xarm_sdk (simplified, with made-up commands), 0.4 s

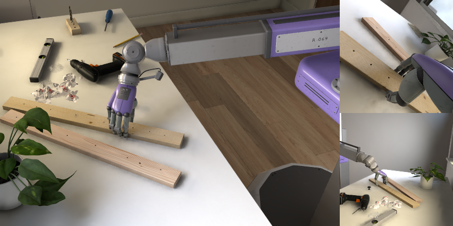R 211 756 19, 0 1 -100, -77 64 1, 48, tips 15 15 122, 21 78 123, 4 79 123, -13 79 119, -27 73 108. Camera -674 1044 842, 69 -34 -63, -41 -91 5
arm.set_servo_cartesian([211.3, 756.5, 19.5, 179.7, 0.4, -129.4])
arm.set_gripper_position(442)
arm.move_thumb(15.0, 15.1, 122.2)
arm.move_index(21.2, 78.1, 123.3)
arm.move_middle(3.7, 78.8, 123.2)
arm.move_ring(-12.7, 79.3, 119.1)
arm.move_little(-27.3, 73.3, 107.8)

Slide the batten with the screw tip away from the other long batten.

arm.set_servo_cartesian([166.0, 701.0, 18.7, 179.9, -0.1, -129.4])
arm.set_gripper_position(306)
arm.move_thumb(17.5, 43.8, 114.2)
arm.move_index(21.0, 60.7, 121.2)
arm.move_middle(4.0, 67.4, 120.9)
arm.move_ring(-12.5, 75.4, 118.6)
arm.move_little(-27.2, 73.0, 108.0)
